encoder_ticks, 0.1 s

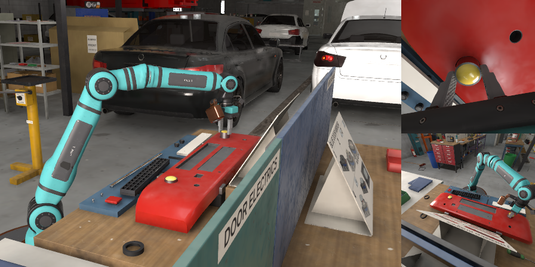R joints -47 21 76 0 84 155, 616 585 96, 0 -1 -100, 95 -31 0, 42. Camera 1330 -1112 619, -43 86 -28, 89 45 2
1518,2284,2908,2044,2999,3808,42

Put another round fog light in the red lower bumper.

1518,2285,2926,2044,2980,3808,32
